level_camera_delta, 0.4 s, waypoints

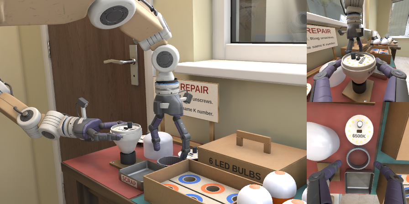R 29 311 859, 1 100 0, 66 -1 -76, 80, tips 0 -49 146, 0 48 147. L -88 268 899, 92 0 -39, -39 0 -92, 76, tips 0 48 146, 0 -44 146. Base. Camera 361, -1 21 98, 100 4 0

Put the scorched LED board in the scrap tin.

R499491500500500500494t500505500i500494500 L500500500500500500486t500448482i500569462 B500500500
